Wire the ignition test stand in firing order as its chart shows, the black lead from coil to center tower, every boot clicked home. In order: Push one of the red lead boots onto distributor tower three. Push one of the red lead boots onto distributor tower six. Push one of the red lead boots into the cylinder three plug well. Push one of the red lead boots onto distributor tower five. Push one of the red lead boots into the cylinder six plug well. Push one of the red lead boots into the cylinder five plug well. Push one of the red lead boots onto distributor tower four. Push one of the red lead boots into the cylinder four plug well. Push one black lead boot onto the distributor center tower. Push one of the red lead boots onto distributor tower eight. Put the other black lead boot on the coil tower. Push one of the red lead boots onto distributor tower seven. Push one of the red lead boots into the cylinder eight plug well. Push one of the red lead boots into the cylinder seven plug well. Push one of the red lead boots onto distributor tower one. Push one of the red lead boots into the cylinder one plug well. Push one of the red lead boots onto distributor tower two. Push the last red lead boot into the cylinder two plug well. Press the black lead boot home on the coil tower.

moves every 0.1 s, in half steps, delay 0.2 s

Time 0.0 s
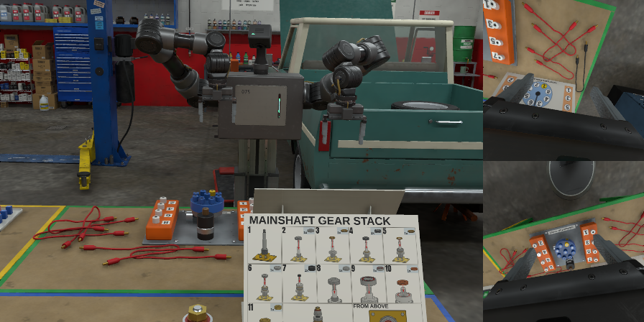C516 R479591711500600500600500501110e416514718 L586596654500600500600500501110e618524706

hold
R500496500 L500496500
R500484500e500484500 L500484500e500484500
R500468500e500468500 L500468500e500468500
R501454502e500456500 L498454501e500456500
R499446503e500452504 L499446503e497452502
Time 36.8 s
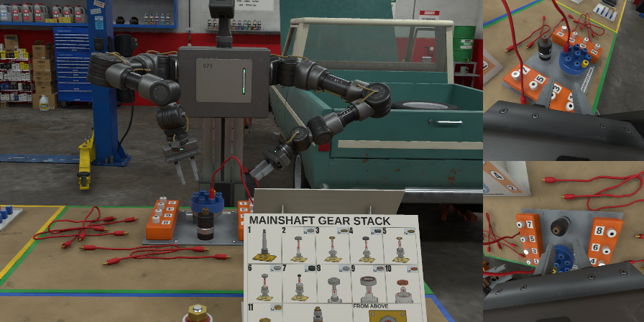C516 R462629631527596502405527487034e391544655 L515635671427563472463498593034e622562695

R516560464520568495500 L525538454509496473500e458468448
R514558465523568495500 L523540457511496472500e459480453
R514556465523568495500 L521540461512496474500e456490456
R513556468523568495500 L518540465510496475500e457500461
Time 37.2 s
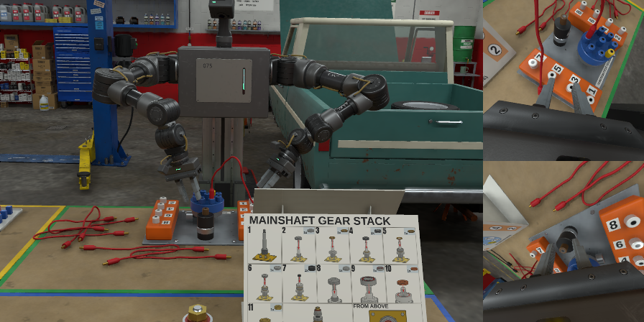C516 R465642624532595502412529539034e396557654 L521643661442577476460498591034e614556685

R511550472523566495500 L514538473509496476500e455502462
R510546475526566496500 L510536478509496476500
R509542476527566495500 L508534483506496480500
R509540480526564496500 L506532487505498485500
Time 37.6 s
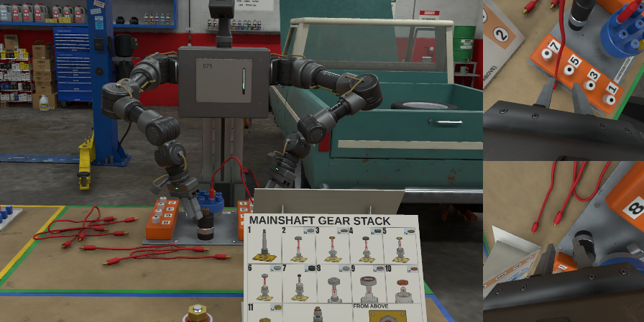C516 R468653617536593503444520580034e402568655 L525651654457588481457499590034e605556677

R507534484524556497500 L505530492504498491500
R505530490520544497500 L504526495503500493500
R504526491511526498500 L502522499501500497500
R503524493503512501500 L500516500
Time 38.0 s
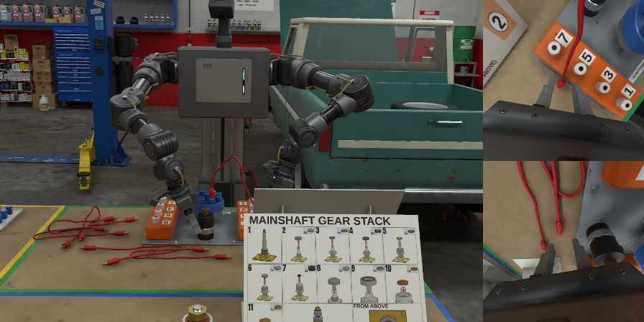C516 R469661613541591504485503599034e408576657 L526658652466593483455500589034e599558673

R501514497500504500500 L500508500
hold
hold
hold
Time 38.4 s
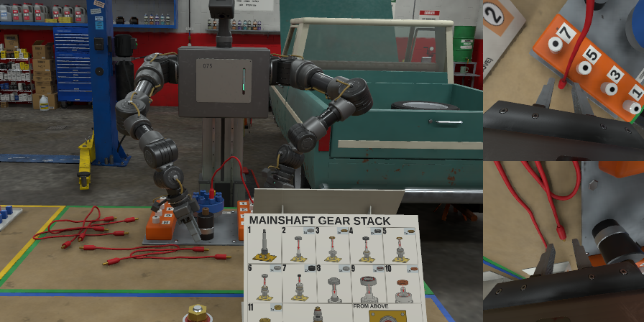C516 R470665612541591503494500600034e410578657 L526661651467593483455500589034e599559673

hold
hold
hold
R503514498500498496500 L499512503494502513500
R506528499501498490500 L500524504489504524500
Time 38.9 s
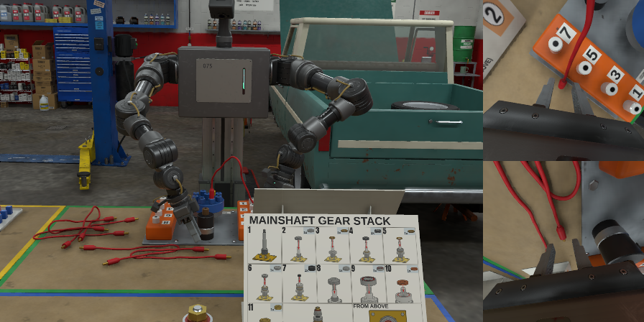C516 R470665612541591503493500600034e410578657 L526661651467593483455500589034e599559673

R506536501 L505534504490502518500
R503534501 L504538500495500508500
R502534499 L506548501
R499528494 L506556501
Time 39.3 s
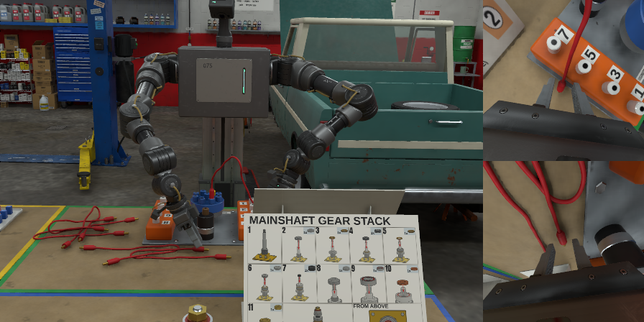C516 R471671612545589503492500600034e414582658 L525663652454586478456499590034e606566680

R499518491
hold
R500502493 L502504492500500500500
hold
